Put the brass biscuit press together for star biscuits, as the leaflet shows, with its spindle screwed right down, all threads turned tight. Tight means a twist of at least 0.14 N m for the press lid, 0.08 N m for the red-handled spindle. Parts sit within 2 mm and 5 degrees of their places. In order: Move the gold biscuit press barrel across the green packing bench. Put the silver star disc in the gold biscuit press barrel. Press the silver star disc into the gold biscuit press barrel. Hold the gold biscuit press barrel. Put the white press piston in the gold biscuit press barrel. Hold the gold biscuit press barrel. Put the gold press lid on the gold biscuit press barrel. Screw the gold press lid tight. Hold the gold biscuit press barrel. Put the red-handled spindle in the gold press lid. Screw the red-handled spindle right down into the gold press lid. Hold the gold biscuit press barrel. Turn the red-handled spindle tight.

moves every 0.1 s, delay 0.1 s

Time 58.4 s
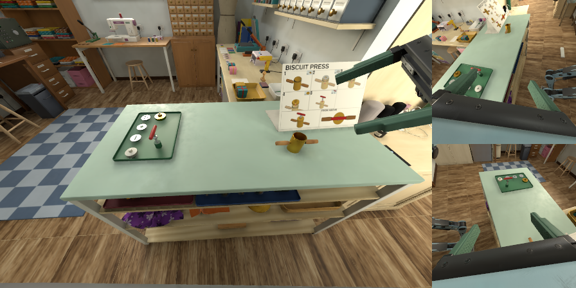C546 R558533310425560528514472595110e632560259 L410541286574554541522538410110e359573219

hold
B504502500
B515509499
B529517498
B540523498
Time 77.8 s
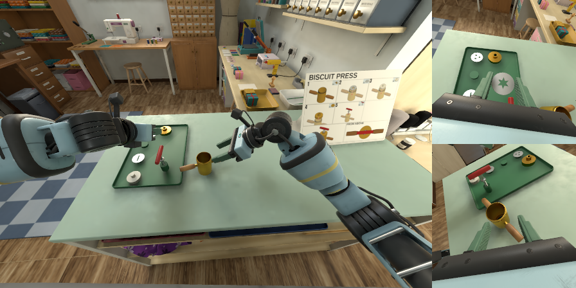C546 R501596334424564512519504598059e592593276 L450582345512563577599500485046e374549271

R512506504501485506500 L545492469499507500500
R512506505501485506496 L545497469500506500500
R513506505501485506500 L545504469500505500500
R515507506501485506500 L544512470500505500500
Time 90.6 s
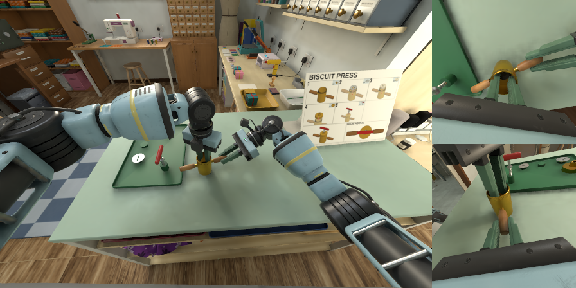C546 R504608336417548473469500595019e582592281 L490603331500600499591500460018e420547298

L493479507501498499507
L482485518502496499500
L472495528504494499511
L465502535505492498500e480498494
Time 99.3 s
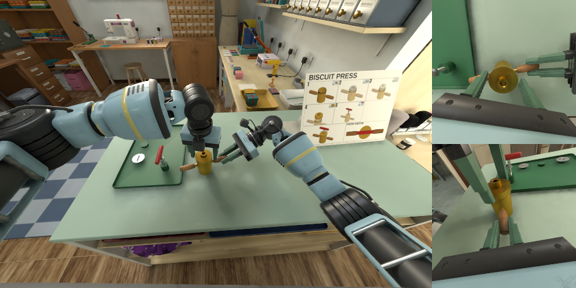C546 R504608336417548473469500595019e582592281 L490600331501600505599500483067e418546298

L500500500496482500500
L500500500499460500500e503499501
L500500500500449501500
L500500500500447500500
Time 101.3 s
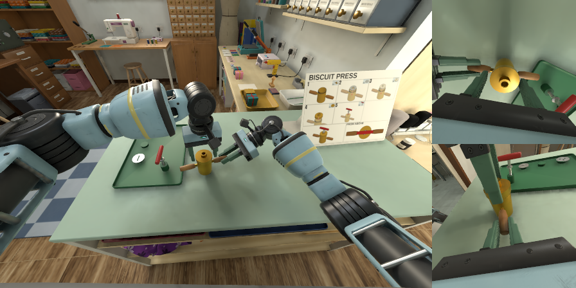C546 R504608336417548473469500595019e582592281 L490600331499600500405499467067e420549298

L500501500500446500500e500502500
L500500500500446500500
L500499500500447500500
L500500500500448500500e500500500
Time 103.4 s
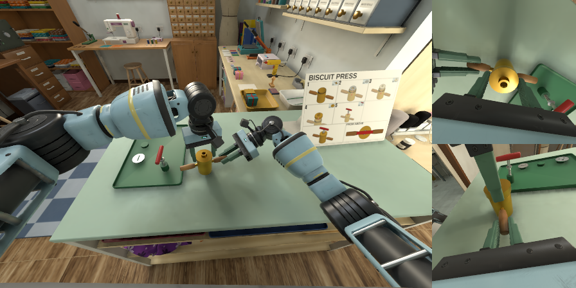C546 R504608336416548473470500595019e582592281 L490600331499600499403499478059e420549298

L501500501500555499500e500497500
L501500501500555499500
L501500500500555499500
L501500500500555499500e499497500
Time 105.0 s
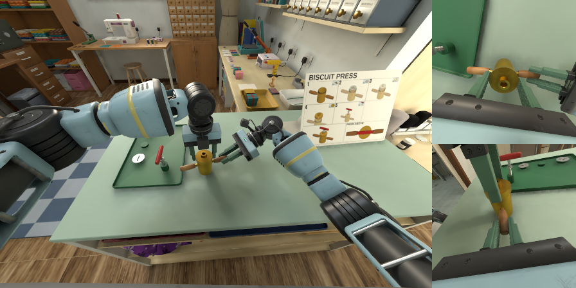C546 R504608336417548473469500595019e582592281 L490601331499600500600501504059e420547298

L500500500500554499510
L500500500500537499509
L500500500500514500500
hold
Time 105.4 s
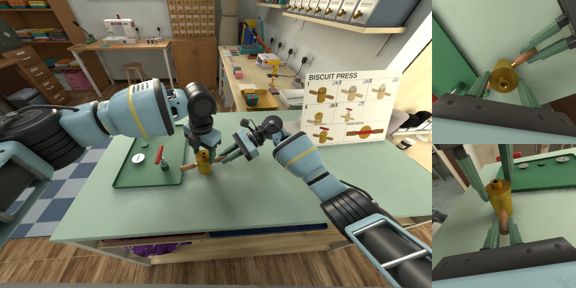C546 R504608336417548473469500595019e582592281 L490601331499600500578500437059e420546298

hold
hold
hold
L500500500
hold
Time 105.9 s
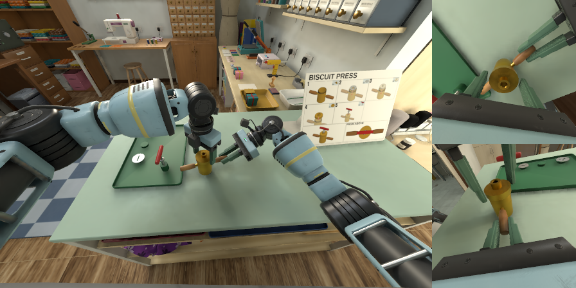C546 R504608336417548473469500595019e582592281 L490601331499600500576500436068e420546298

hold
L500500500500477500500e500497500
L500500500500454500500
L500500500500446500500
L499500499500445500500e499501500
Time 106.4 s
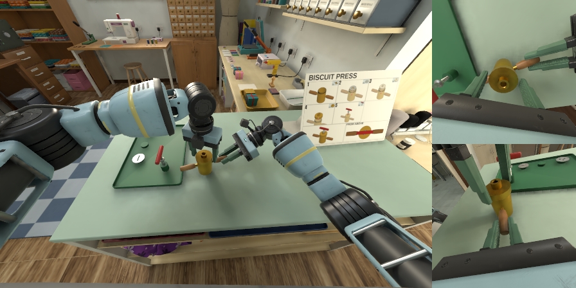C546 R504609336417548473469500595019e582592281 L490601331500600500597500474068e420546299

L499500500500445500500
L500500500500445500500
L500500500499445500500e500499500
L500500500500446501500
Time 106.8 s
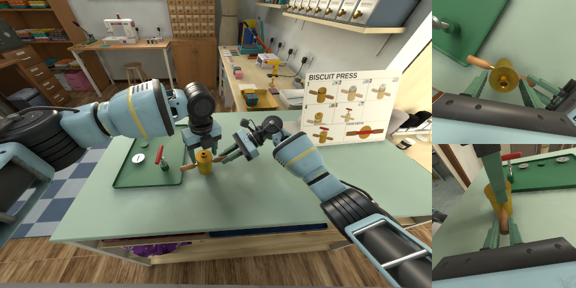C546 R504608336417548473469500595019e582592281 L490601331500600500584500555068e420547298

L500500500500446501500
L500500500500445500500
L500500500500445500500e500500500
L500500500500445500500
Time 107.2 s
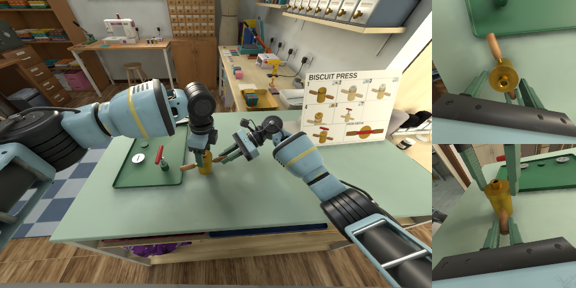C546 R504608336417548473469500595019e582592281 L490601331500600500516500599068e420548298

L500500500500445500500
L500500500500445500500e500501500
L500500500500445500500
L500500500500445500500
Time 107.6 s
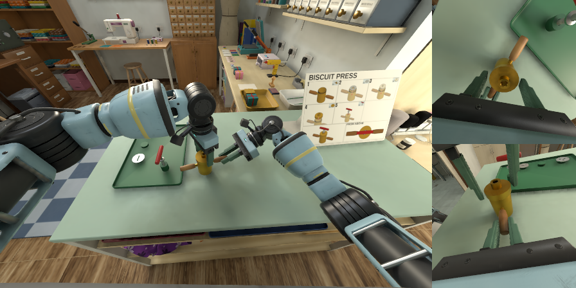C546 R504608336417548473469500595019e582592281 L490601331500600500438500578068e420548298

L500500500499446500500e500501500
L500500500499446500500
L500500500500445501500
L500500500500445501500e501500500
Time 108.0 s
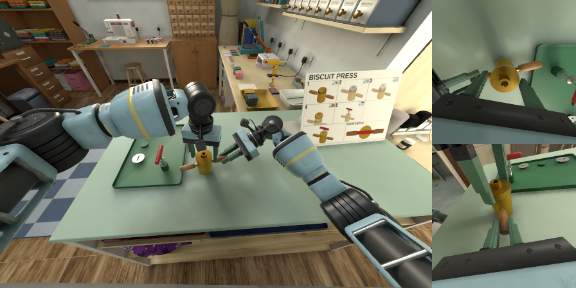C546 R504608336417548473469500595019e582592281 L490600331499600499400500507068e420548298

L500500500500445500500
L499500500500445500500
L499501500500445500500
L500500500500449500500e500501500
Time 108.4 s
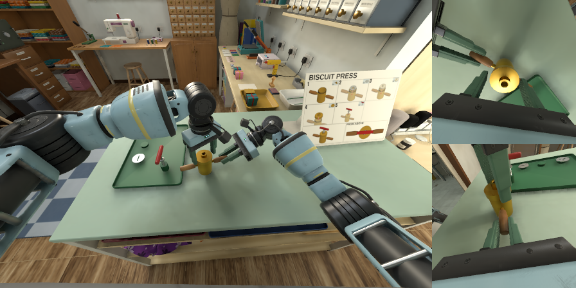C546 R504608336417548473469500595019e582592281 L490601331499600499428499431068e420550298

L500499500500468500500
hold
L500500500
L500500500500500500481
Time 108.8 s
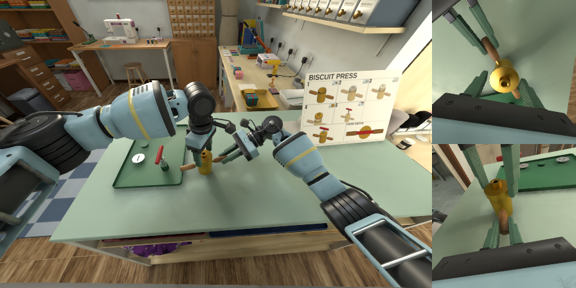C546 R504608336417548473469500595019e582592281 L490600331500600499459499409068e420550298

hold
hold
hold
L500500500500504500500
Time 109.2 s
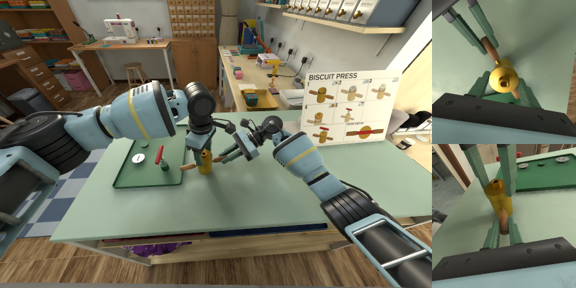C546 R504608336417548473469500595019e582592281 L490601331500600499459499409059e420550298

L500500500500523500500
L500500500500544500500
L500500500500553500500e500496500
L500500500500555499500
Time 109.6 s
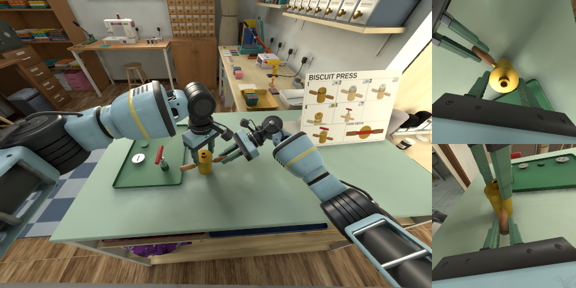C546 R504608336417548473469500595019e582592281 L490601331499600499424499435059e420550298

L501500500500555499500
L501500500500555500500e500497500
L501500500500555499500
L501500500500555499500
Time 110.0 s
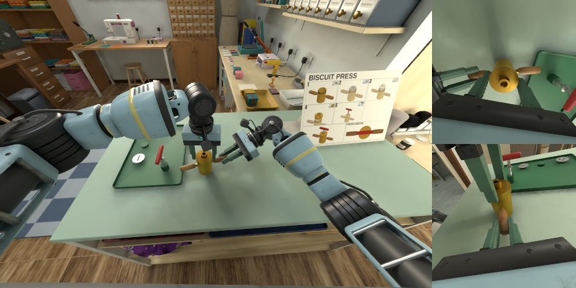C546 R504609336416548473469500595019e582592281 L490601331499600499401499513059e421549298

L501500500500555499500e499497500
L501500500500555499500
L501500500500555499500
L501500500499555499500e500499500
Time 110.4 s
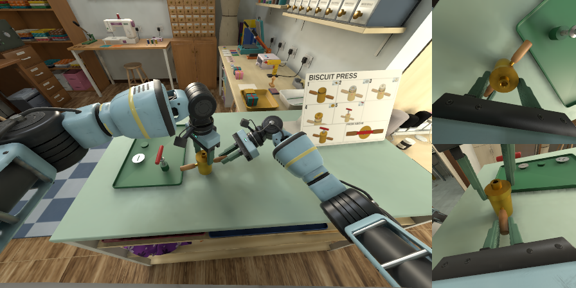C546 R504608336417548473469500595019e582592281 L490601331499600500443499582059e420548298

L501500500499555499500
L501500500499555499500
L501500500499555499500e500499500
L501500500499555499500
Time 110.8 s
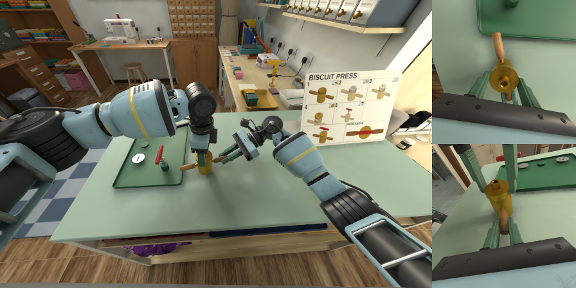C546 R504608336417548473469500595019e582592281 L490601331499600500522501598059e420548298

L501500500500555499500e499497500
L501500499500555499500
L500500500500554499500
L500500500499554499500e500498500
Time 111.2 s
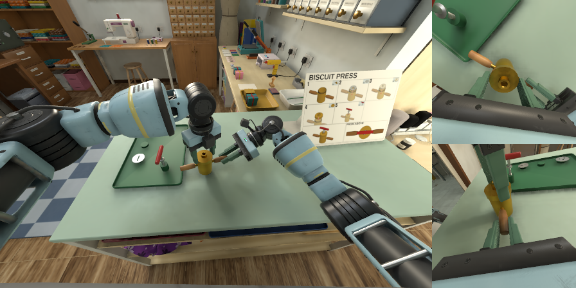C546 R504608336417548473469500595019e582592281 L490601331499600500587501549059e420547298

L500500500500555500500
L501500500500555500500
L501500500500555500500
L500500500500551500510e500497500
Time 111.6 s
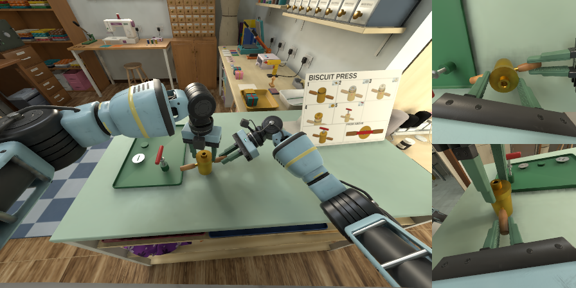C546 R504609336417548473469500595019e582592281 L490601331499600499595501469059e420547298

L500500500500532499509
L500500500500511500500
hold
L500500500500496500500
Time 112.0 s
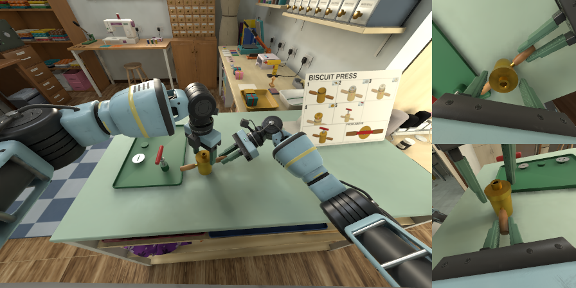C546 R504609336417548473469500595019e582592281 L490601331499600499576500435068e420546299

L499500500500477500500
L499500500500456500500
L500500500500447500500e499500500
L500500500500446500500
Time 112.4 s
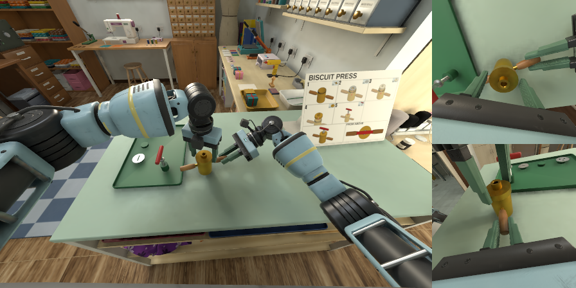C546 R504609336416548473469500595019e582592281 L490601331500600499597500475068e420547298

L500500500500445501500
L500500500500445501500e501500500
L500500500500445500500
L500500500500445500500
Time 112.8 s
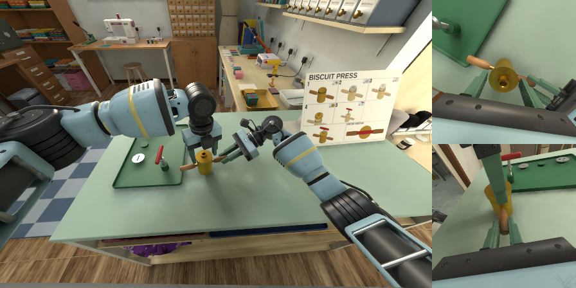C546 R504608336417548473469500595019e582592281 L490601331499600500584501554068e420547298

L500501500500445500500e500500500
L500500500500445500500
L500499500500445500500
L500500500500445500500
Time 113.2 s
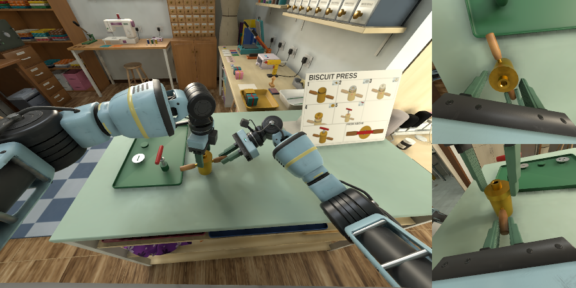C546 R504608336417548473469500595019e582592281 L490601331500600500516500599068e420547298

L500500500500445501500e501499500
L500500500499446501500
L500500500500446500500
L500501500500445500500e499501500
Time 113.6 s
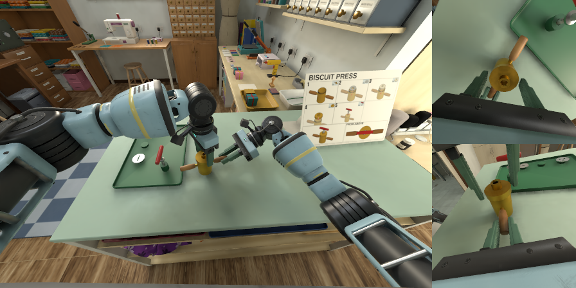C546 R504609336417548473469500595019e582592281 L490601331499600500431500572068e420548298

L500500500500445500500
L500500500500445500500
L500500500500445500500
L499500500500445500500e500500500
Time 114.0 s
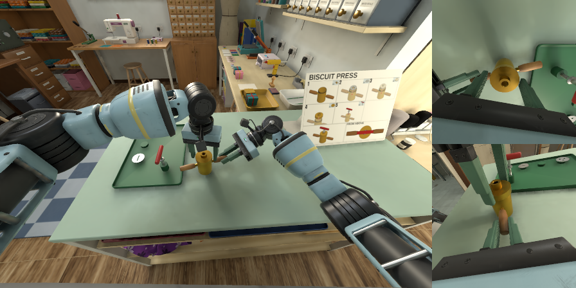C546 R504608336417548473469500595019e582592281 L490601331499600500400499507068e420549298

L500500500500445500500
L500500500500449500500
L500501500500469500500
L500500500500489500500
